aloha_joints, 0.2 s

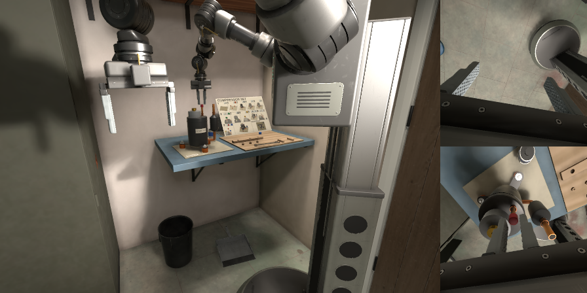R joints 123 -5 120 97 60 29 66, 513 -456 269, -1 0 -100, -92 -39 0, 21. L joints 135 44 -126 133 -67 22 -53, 401 300 283, 0 0 -100, -73 -69 0, 110. Torso joints 796. Base. Camera 145 687 356, 22 -93 -28, -97 -22 -3
[2.362, 0.764, -2.191, 2.322, -1.173, 0.379, -0.927, 1.00, 2.138, -0.091, 2.087, 1.698, 1.047, 0.510, 1.148, 0.19, 0.796, 0.000, 0.000, 0.000]

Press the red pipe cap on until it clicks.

[2.362, 0.764, -2.191, 2.321, -1.172, 0.379, -0.927, 1.00, 2.145, -0.091, 2.085, 1.694, 1.051, 0.519, 1.152, 0.19, 0.796, 0.000, 0.000, 0.000]
